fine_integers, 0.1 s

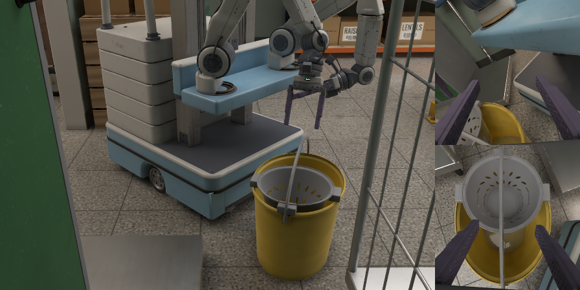R 573 -121 438, 17 -40 -90, -94 -34 -3, 80. L 444 35 452, -50 -83 -24, -72 55 -41, 80. Camera 1209 -1100 925, -64 63 -44, 71 71 -1
57278,-12141,43760,23288,-16460,5621,8000,44435,3457,45165,5692,-18569,10138,8000

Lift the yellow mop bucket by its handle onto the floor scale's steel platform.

57914,-11613,43591,23392,-14934,6644,8000,44442,3460,45165,5691,-18564,10145,8000
